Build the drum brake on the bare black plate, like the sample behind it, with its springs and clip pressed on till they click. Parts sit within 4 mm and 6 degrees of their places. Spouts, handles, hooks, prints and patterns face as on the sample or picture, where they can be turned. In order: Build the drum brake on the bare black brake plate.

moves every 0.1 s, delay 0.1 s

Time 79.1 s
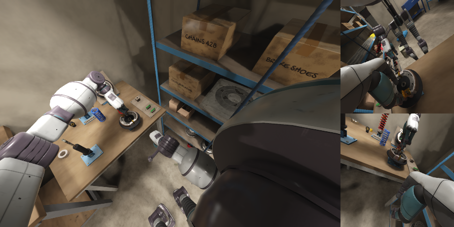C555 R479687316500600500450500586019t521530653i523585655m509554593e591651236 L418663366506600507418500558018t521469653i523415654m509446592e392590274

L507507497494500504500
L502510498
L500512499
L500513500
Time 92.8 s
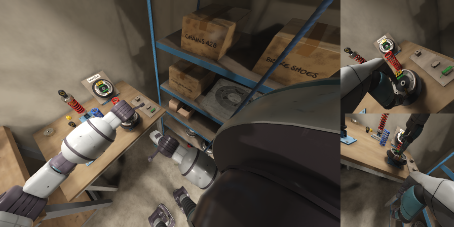C555 R479687316500600500450500586019t521530653i523585655m509554593e591651236 L430663351500600501570501429019t521470653i523415655m509445593e381615237

hold
L505507503499500500500
L510512506
L510515506499500500500
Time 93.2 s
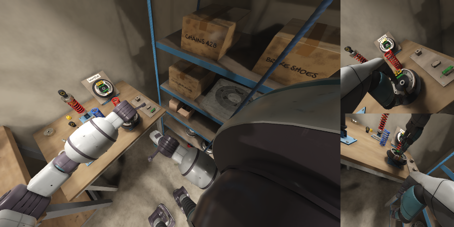C555 R479687316500600500450500586019t521530653i523585655m509554593e591651236 L431665352500600500571500429019t521470653i523415655m509445593e382616238

L505515504499500500500
L502515501
L501513499
L500508499
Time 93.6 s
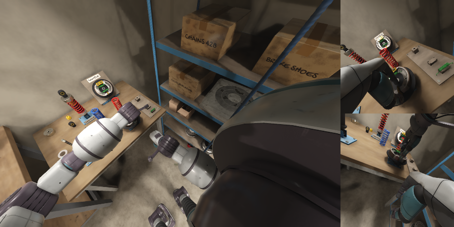C555 R479687316500600500450500586019t521530653i523585655m509554593e591651236 L433671353500600499571500429019t521470653i523415655m509445593e386619239

L500503500
hold
hold
L500500500t500498500i500502500
L500499500501500500500t500494500i500506500
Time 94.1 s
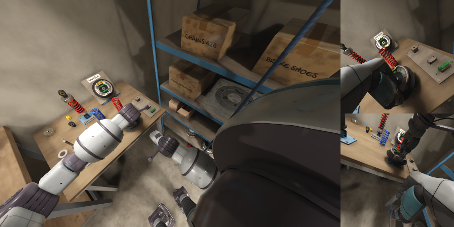C555 R479687316500600500450500586019t521530653i523585655m509554593e591651236 L433672353500600499571500429019t521469653i523415655m509445593e386619239

L500499500501498500500e499499502
L500500500500495500500t500495500i501506500e502500504
L500500500500493500500t500495500i501506500
L500499500500492500500t500496500i501506500
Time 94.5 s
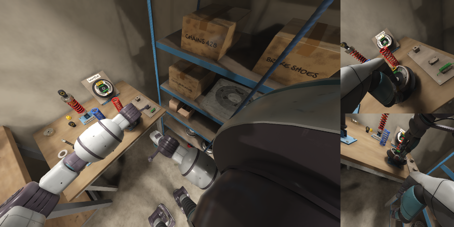C555 R479687316500600500450500586019t521530653i523585655m509554593e591651236 L433672353500600500575500434009t521463653i523422655m509445593e387619240

L500500500500493500500t500495500i501506500
L501501500500494500500t500499499i500502499
L500501500500496500500t501495498i501506498m500500498
Lt501491497i501510496m500501496
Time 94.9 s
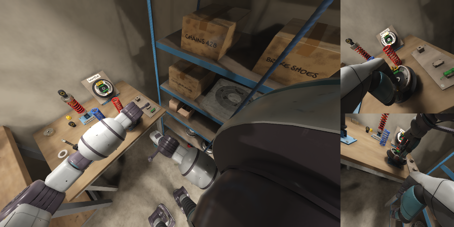C555 R479687316500600500450500586019t521530653i523585655m509554593e591651236 L433672353500600501580500441006t521461653i524424655m509445593e389621241

Lt502488497i502513496
Lt501489497m500500496
L501500499500499500500m500500496
L501500500500497500500m500500496
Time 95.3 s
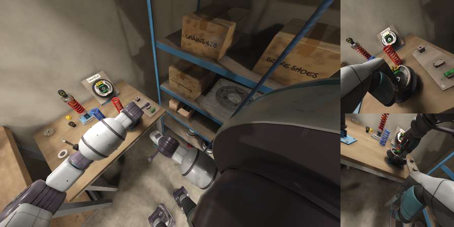C555 R479687316500600500450500586019t521530653i523585655m509554593e591651236 L433672353500600500581500441004t521460653i524425655m509446589e390621241

L501500500500495500500m500500496
L500500500499493500500
L501500500499493500500m500500496
hold
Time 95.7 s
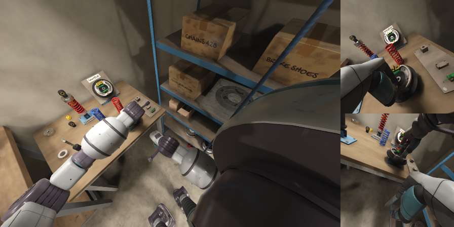C555 R479687316500600500450500586019t521530653i523585655m509554593e591651236 L433672353500600500585500447004t521460653i524425655m509445584e392622242

L500500499m500500496
hold
hold
Lt502492498i501509497m500499499
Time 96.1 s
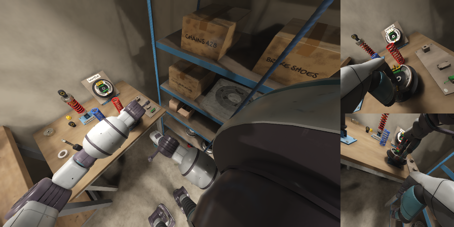C555 R479687316500600500450500586019t521530653i523585655m509554593e591651236 L433672353500600500586500449004t521460653i524425655m509445580e393623243

Lt500497499i500503499m500499500
Lt500501500i500499500m500500501
hold
L500500500t500501500
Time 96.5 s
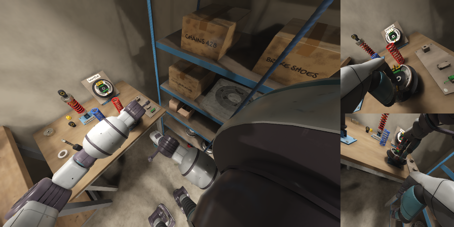C555 R479687316500600500450500586019t521530653i523585655m509554593e591651236 L433672353500600500586500449006t521461653i524423655m509445580e393623243

Lt500501500i500500499
Lt500503500i500498500
Lt500507500i499492500m500500503
Lt500510501i498488500m500499505
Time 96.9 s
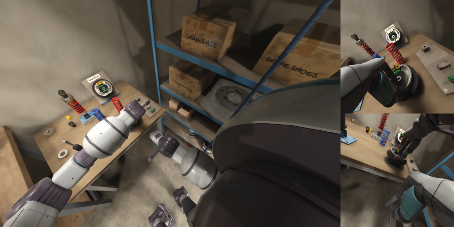C555 R479687316500600500450500586019t521530653i523585655m509554593e591651236 L433672353500600500586500449009t521463653i524421655m509445581e393623243

Lt500512501i498487500m500500507
Lt501513501i499489500m500500507
Lt500508500i499494500m500501506
Lm500500505
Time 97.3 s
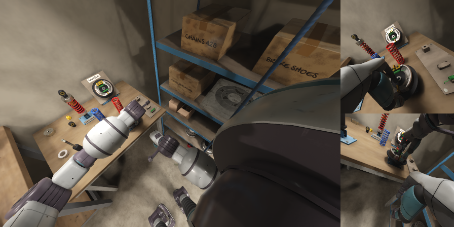C555 R479687316500600500450500586019t521530653i523585655m509554593e591651236 L433672353500600500586500449032t521478654i522406655m509445590e393623243

hold
Lt500501500
hold
L500498500
L500490500
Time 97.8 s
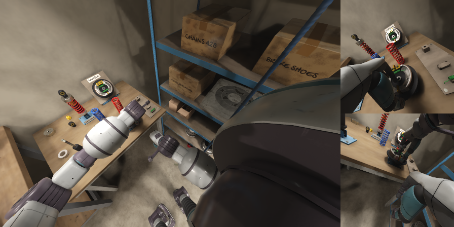C555 R479687316500600500450500586019t521530653i523585655m509554593e591651236 L433672353500600500586500449034t521479654i521405655m509445592e393623243

L501481501500501500500e495492504
L504475505500509500500e488486505
L508476510499519499500e484482504
L513485516499528497500e483482504
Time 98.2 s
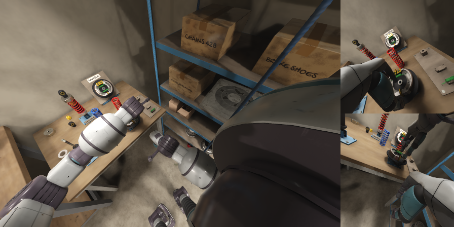C555 R479687316500600500450500586019t521530653i523585655m509554593e591651236 L434664354500600500581500442034t521479654i521405655m509445592e390620244

L518492522499533496500e485482505
L521499525499535496500e489484507
L521502528499535495500e493484509
L522506529499535494500e496485512
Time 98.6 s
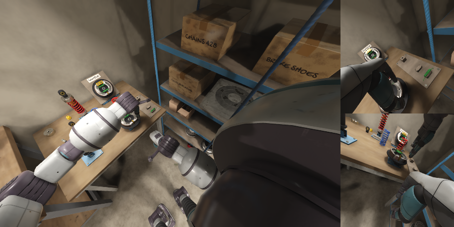C555 R479687316500600500450500586019t521530653i523585655m509554593e591651236 L442661363503600496546495411034t521479654i521405655m509445592e385612247

L522508529500535493500e499486515
L523510529501535492500e503487518
L523510530501535492500e507487522
L522512529501533492500
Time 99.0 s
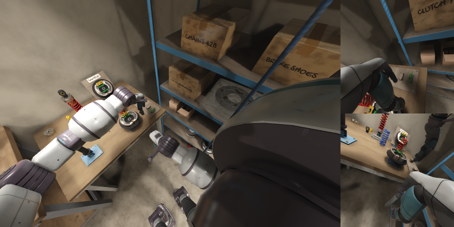C555 R479687316500600500450500586019t521530653i523585655m509554593e591651236 L452665375508599491497492400034t521479654i521405655m509445592e385606255

L521514527502532492500
L518514525502530492500
L516515523502527493500
L513515517502521494500
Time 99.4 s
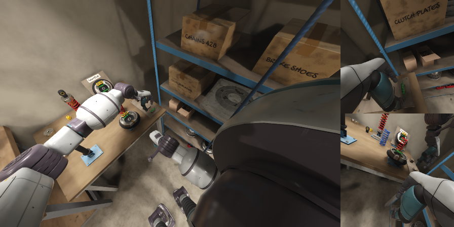C555 R479687316500600500450500586019t521530653i523585655m509554593e591651236 L460670385513598487453495412034t521479654i521405655m509445592e392602266

L509513510502515495500
L504509504502508497500
L501504501
hold
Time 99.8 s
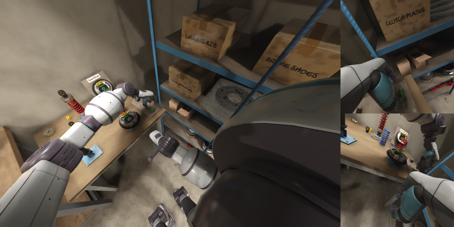C555 R479687316500600500450500586019t521530653i523585655m509554593e591651235 L463675389516598487437500422034t521479654i521405655m509445592e402604272

hold
L499506499
L498512497
L499514497499500501500
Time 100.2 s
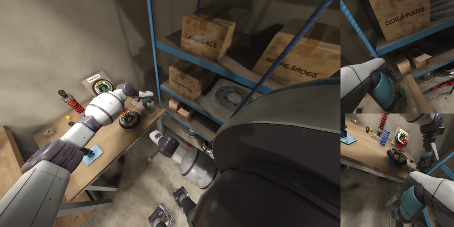C555 R479687316500600500450500586019t521530653i523585655m509554593e591651236 L463677388516598487437500422034t521479654i521405655m509445592e402606272

L499513497
L501511498
L501511498
hold
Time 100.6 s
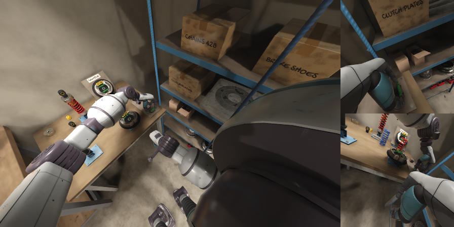C555 R479687316500600500450500586019t521530653i523585655m509554593e591651236 L463682387515598486437499422034t521479654i521405655m509445592e404607271

L500502500
L500500500
hold
Lt500497500i500502500
Lt501494500i501505500
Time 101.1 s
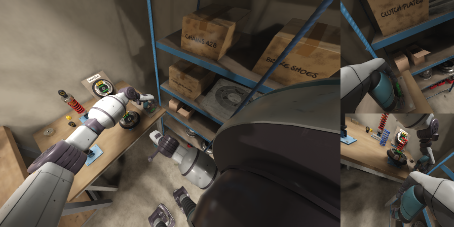C555 R479687316500600500450500586019t521530653i523585655m509554593e591651236 L463683387515598486437499422033t521479654i521405655m509445592e404608271

Li501505500
Lt500495500i501505500
Lt500495500i501505500
Lt500499500i500501500
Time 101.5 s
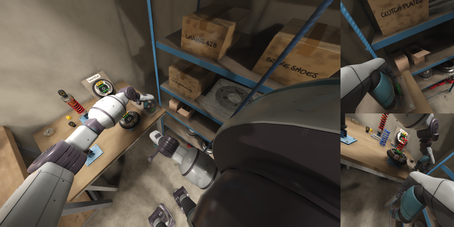C555 R479687316500600500450500586019t521530653i523585655m509554593e591651236 L463683387515598486437499422026t522474654i522410655m509445592e404608271

Lt500495499i500505499m500500499
Lt501491498i501509498m500501496
L500499500t501488498i501512498
L500492500t501489498m500500496e494495500
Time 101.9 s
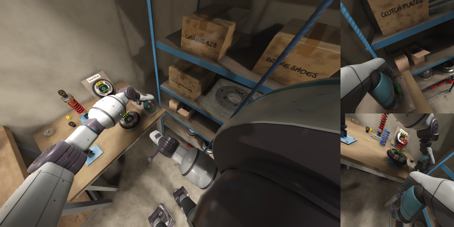C555 R479687316500600500450500586019t521530653i523585655m509554593e591651236 L463683387515598486437499422023t522473653i522411655m509446589e404608271

L498482499t501488498i502512498m500500496e489491499
L492471493501500501500m500500496e479488492
L486465485502500502500m500500496e470487485
L478463476503500504500e461486476
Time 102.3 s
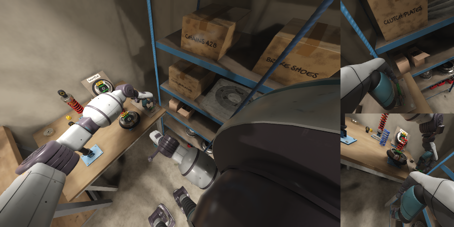C555 R479687316500600500450500586019t521530653i523585655m509554593e591651235 L461674386514598487437499422023t522473653i523412655m509446585e399605270

L471467470504500505500i501512498m500500496e458486470
L465474467505500505500e458487465
L461481466504501505500m500500496
L459490465503501505500
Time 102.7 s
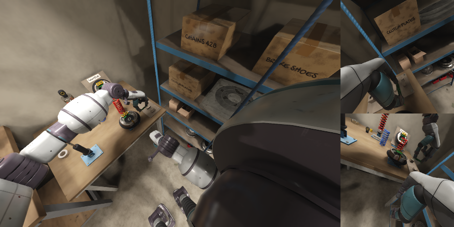C555 R479687316500600500450500586019t521530653i523585655m509554593e591651236 L448661374507600495437500422023t522473653i522412655m509446581e382599258

L458497466503500505500m500499498
L462506469503500504500
L468513475e483499469
L479516485500500501500
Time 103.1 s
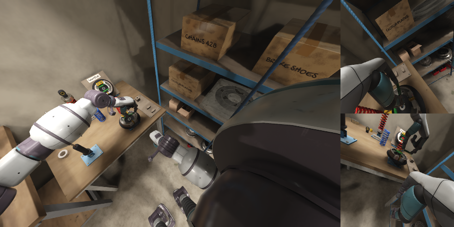C555 R479687316500600500450500586019t521530653i523585655m509554593e591651236 L430662360500600500437500422024t522473653i522412655m509445579e368597238

L489516493500500501500
L498511498
hold
L500499500
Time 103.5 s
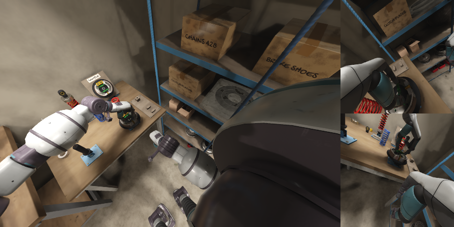C555 R479687316500600500450500586019t521530653i523585655m509554593e591651236 L427666357499600500437500422024t522473653i522412655m509445579e367598235

hold
L500501500
L502503501501499501500
L504506501502498502500
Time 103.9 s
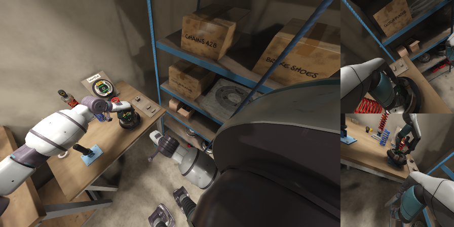C555 R479687316500600500450500586019t521530653i523585655m509554593e591651236 L427666358499600501437500422024t522473653i522412655m509445579e367598235

L503507500502498502500
L501505500
L500504500
L500505500
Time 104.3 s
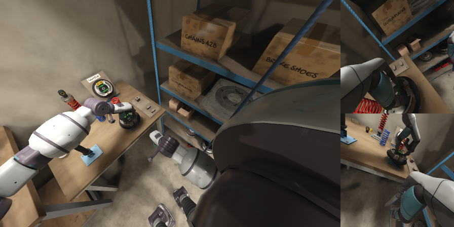C555 R479687316500600500450500586019t521530653i523585655m509554593e591651236 L428669358497600502439500421024t522473653i522412655m509445579e368599235

L500505500
L500505500
hold
hold
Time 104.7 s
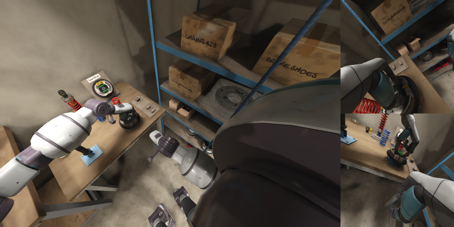C555 R479687316500600500450500586019t521530653i523585655m509554593e591651236 L428670358497600502439500421024t522473653i522412655m509445579e368600235

hold
L500504500t501485497i502513497m500499500
L500507500t501482496i502516496
L500510500t501481496
L500513500t501482496
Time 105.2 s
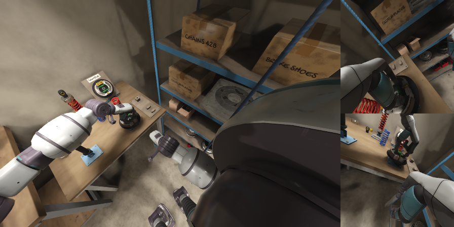C555 R479687316500600500450500586019t521530653i523585655m509554593e591651236 L428671358497600502439500421024t522473653i522413655m509444579e368601235

L499515501
L499518500
L499521500
L499525500
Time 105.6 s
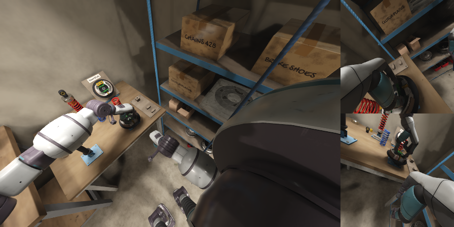C555 R479687316500600500450500586019t521530653i523585655m509554593e590651237 L428672359497600503439500421025t522474653i522414654m509444579e369601236

hold
L498525499
hold
hold
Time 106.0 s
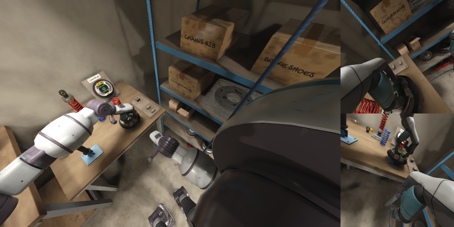C555 R479688316500600500450500586019t521530653i523585655m509554593e590651237 L428672360497600503439500421025t521475653i523415654m509444579e369602237

L498516499t501482497i502512498
L498508499t501486498i501509499e498499498
L498503500t501489499i501507500
L499499500t501491499i501505500
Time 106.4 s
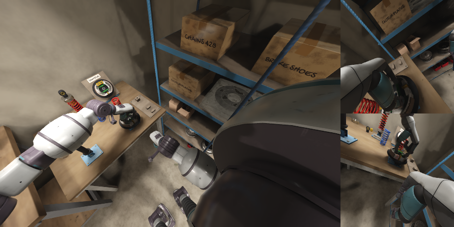C555 R479688316500600500450500586019t521530653i523585655m509554593e591651236 L428671358497600502439500421025t521474653i522414654m509444579e369601236

L499497499t500493500i500504500m500500501
L499496500t499494499i500503499m500501502
Lt499495499m500501503
Lt499496499i500503499m500501504
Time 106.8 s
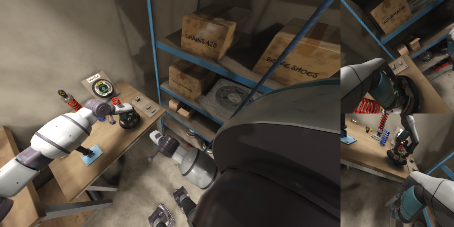C555 R479687316500600500450500586019t521530653i523585655m509554593e591651236 L428670358497600502439500421024t522473653i522412655m509444580e368600235

Lt500498500m500501504
Lm500501504
L501500499t501500500m500500502
L501492499t500499500i500501500m500500499
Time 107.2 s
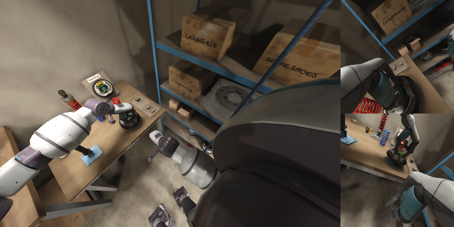C555 R479687316500600500450500586019t521530653i523585655m509554593e591651236 L428670358497600502439500421021t521471653i522414654m509446584e368600235

L499480499t500500499i500499500m500499497
L492465498499501500500t500503500i500497500m500500501
L484457495499502499500t500507500i499492500m500500505
L477458493499502498500t500510501i499489501m500500507
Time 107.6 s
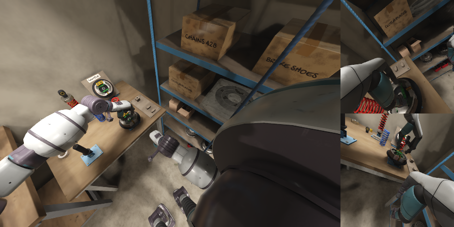C555 R479687316500600500450500586019t521530653i523585655m509554593e591651236 L426659357497600502438500421023t521472653i522412654m509445584e364594234

L474466492498502497500t500512501i499488501m500500506
L477475494498502498500t500512500i499488500m499500504e489483493
L483484496499502499500t501512500i500489500m499500503
L491493498499501499500
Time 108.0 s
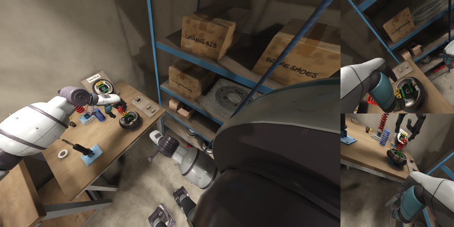C555 R479687316500600500450500586019t521530653i523585655m509554593e591651236 L416645354500600501436500423044t521486653i521398655m509446591e359587230

Lm500500501
L500500501
hold
hold
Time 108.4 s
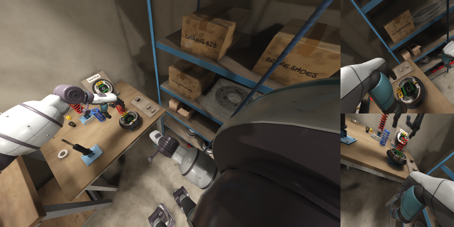C555 R479687316500600500450500586019t521530653i523585655m509554593e591651236 L415644354500600500435500424053t522492653i521392655m508446593e359587230

hold
hold
hold
hold
